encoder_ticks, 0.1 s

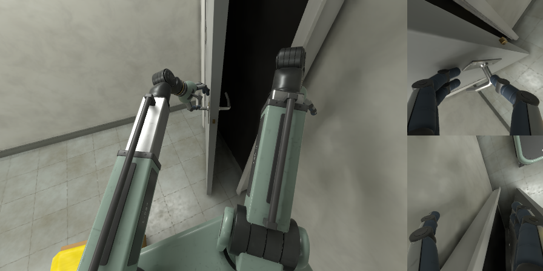R joints 36 117 11 -21 -108 -116, 336 -484 1157, -9 -36 -93, 30 88 -37, 126, tips 0 -75 146, 12 74 147, -12 74 147. L joints -27 98 159 30 -67 -38, 617 -247 1088, 23 -63 -74, -39 64 -67, 54, tips 0 36 146, 12 -34 146, -12 -35 146. Torso joints 678. Camera 30 -28 1641, 57 -22 -79, -36 -93 0
2460,3381,11,1807,823,728,126,0,-75,146,12,74,147,-12,74,147,1739,3164,159,2384,1283,1613,54,0,36,146,12,-34,146,-12,-35,146,678

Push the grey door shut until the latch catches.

2460,3381,11,1807,823,729,126,0,-75,146,12,74,147,-12,74,147,1685,3162,162,2345,1323,1667,55,0,36,146,12,-37,146,-12,-35,146,678
